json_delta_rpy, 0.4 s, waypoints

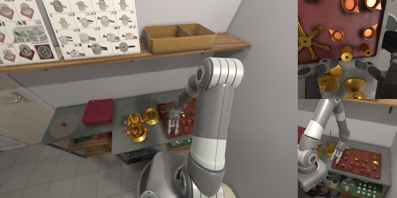R 468 131 89, -8 13 -99, -94 -34 3, 44, tips 0 -36 163, 30 123 158, 0 31 159, -30 123 158. Base. Head 18 50. Camera 13 180 908, 61 19 -77, 30 -95 0

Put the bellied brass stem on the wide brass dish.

{"arm": {"position": {"x": -1.0, "y": -0.2, "z": -16.8}, "grip": 0.31, "thumb": {"thumb_x": 0.0, "thumb_y": 0.2, "thumb_z": -4.1}, "index": {"index_x": 0.0, "index_y": 2.0, "index_z": -1.8}, "middle": {"middle_x": 0.0, "middle_y": 3.4, "middle_z": 0.9}, "ring": {"ring_x": 0.0, "ring_y": 1.2, "ring_z": -1.4}}, "base": {"forward": -0.2, "left": 0.0, "turn_left": 0.0}}
